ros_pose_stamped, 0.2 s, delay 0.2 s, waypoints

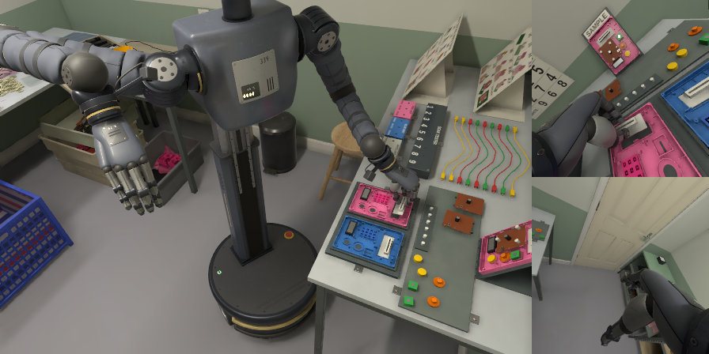R 329 -370 1266, 0 0 -100, 100 0 0, 96, tips 15 -12 123, 21 106 124, 4 106 125, -13 107 122, -28 104 102. L 406 330 854, 6 8 -99, -84 -53 -10, 1, tips 15 -34 125, 16 -58 125, 6 -44 69, -10 -41 61, -22 -41 55. Base. Camera 900 -399 1740, -65 33 -68, 51 86 -7
right_pose: {position: {x: 0.3293, y: -0.3700, z: 1.2656}, orientation: {x: -0.707, y: -0.707, z: 0.000, w: 0.000}}
right_gripper: {position: 0.0960}
right_thumb: {thumb_x: 0.0149, thumb_y: -0.0121, thumb_z: 0.1231}
right_index: {index_x: 0.0211, index_y: 0.1057, index_z: 0.1242}
right_middle: {middle_x: 0.0040, middle_y: 0.1063, middle_z: 0.1253}
right_ring: {ring_x: -0.0125, ring_y: 0.1067, ring_z: 0.1216}
right_little: {little_x: -0.0282, little_y: 0.1044, little_z: 0.1022}
left_pose: {position: {x: 0.4055, y: 0.3298, z: 0.8541}, orientation: {x: -0.875, y: 0.481, z: -0.009, w: 0.050}}
left_gripper: {position: 0.0013}
left_thumb: {thumb_x: 0.0150, thumb_y: -0.0345, thumb_z: 0.1246}
left_index: {index_x: 0.0161, index_y: -0.0579, index_z: 0.1255}
left_middle: {middle_x: 0.0064, middle_y: -0.0437, middle_z: 0.0688}
left_ring: {ring_x: -0.0103, ring_y: -0.0408, ring_z: 0.0608}
left_little: {little_x: -0.0216, little_y: -0.0406, little_z: 0.0552}
base: {forward: 0.0000, left: 0.0000, turn_left: 0.000}

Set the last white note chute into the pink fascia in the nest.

right_pose: {position: {x: 0.3306, y: -0.3700, z: 1.2657}, orientation: {x: -0.707, y: -0.707, z: 0.000, w: 0.000}}
left_pose: {position: {x: 0.4033, y: 0.3291, z: 0.8471}, orientation: {x: -0.875, y: 0.481, z: -0.007, w: 0.048}}
left_gripper: {position: 0.0008}
left_thumb: {thumb_x: 0.0160, thumb_y: -0.0396, thumb_z: 0.1232}
left_index: {index_x: 0.0166, index_y: -0.0540, index_z: 0.1244}
left_middle: {middle_x: 0.0065, middle_y: -0.0435, middle_z: 0.0692}
left_ring: {ring_x: -0.0105, ring_y: -0.0410, ring_z: 0.0605}
left_little: {little_x: -0.0212, little_y: -0.0406, little_z: 0.0553}
